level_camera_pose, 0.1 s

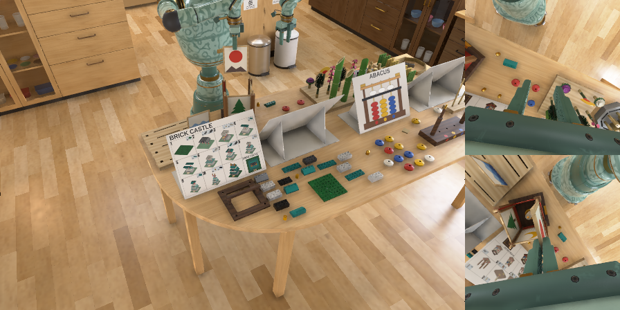R -5 787 1600, 0 100 0, -6 0 100, 4. L 275 879 1842, 0 100 0, 80 0 59, 40. Base. Camera 1209, -1 69 72, 100 2 0
R499697650500600500494500600004 L569720711500600500580500559040 B500500500

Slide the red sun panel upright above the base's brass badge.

R499698650500600500494500600000
